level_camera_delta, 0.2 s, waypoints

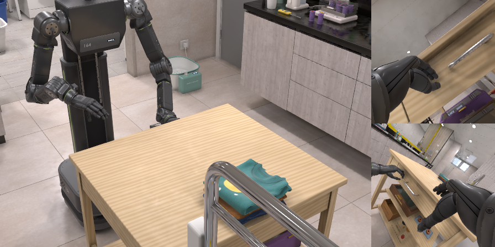R -356 920 1644, 46 89 -9, 79 -45 -42, 81, tips 13 -10 103, 18 88 105, 3 89 106, -11 90 102, -23 85 87. L -36 1044 1690, 33 44 -83, -16 90 41, 13, tips 13 -28 105, 18 -50 105, 3 -57 108, -10 -52 103, -23 -52 92. Base. Camera 1776, 0 50 87, 100 1 0

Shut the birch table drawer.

R500500500t501500500i500500500m500500500r500500500l499502499 L493500515501501500501t500501500i500498500m500503498r500499500l500498500 B500500500
